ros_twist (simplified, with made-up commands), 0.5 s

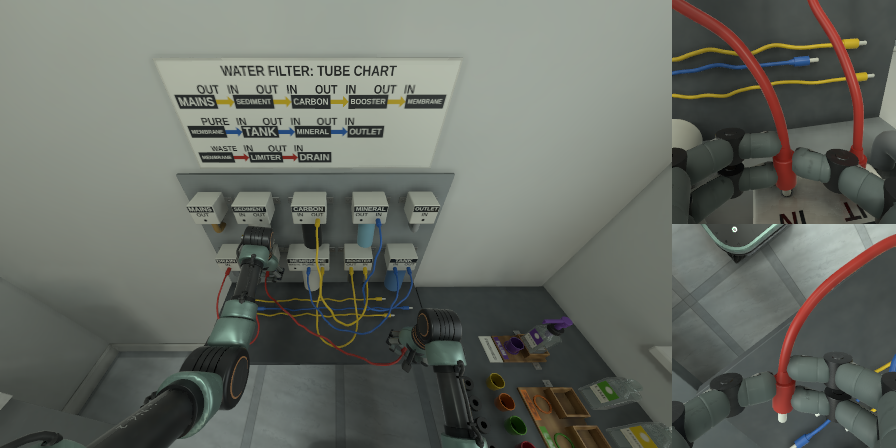R 388 -196 140, 11 12 -99, 54 82 16, 6, tips 0 -13 130, 12 10 130, -12 11 131. L 618 245 194, 17 14 -98, 11 98 16, 6, tips 0 13 130, 12 -10 130, -12 -11 132. Base. Head 0 41. Camera 137 0 861, 75 0 -66, 0 -100 0

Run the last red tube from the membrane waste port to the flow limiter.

right_twist: {linear: {x: 0.000, y: 0.000, z: 0.000}, angular: {x: 0.00, y: 0.00, z: 0.00}}
right_gripper: {position: 0.000}
right_thumb: {thumb_x: 0.000, thumb_y: 0.000, thumb_z: 0.000}
right_index: {index_x: 0.000, index_y: 0.000, index_z: 0.000}
right_middle: {middle_x: 0.000, middle_y: 0.000, middle_z: 0.000}
left_twist: {linear: {x: 0.010, y: 0.000, z: 0.000}, angular: {x: 0.00, y: 0.00, z: 0.00}}
left_gripper: {position: 0.000}
left_thumb: {thumb_x: 0.000, thumb_y: -0.012, thumb_z: -0.012}
left_index: {index_x: 0.000, index_y: 0.011, index_z: -0.008}
left_middle: {middle_x: 0.000, middle_y: 0.010, middle_z: -0.008}
cmd_vel: {linear: {x: 0.000, y: 0.000}, angular: {z: 0.000}}
head: {pan: 0.00, tilt: 0.00}
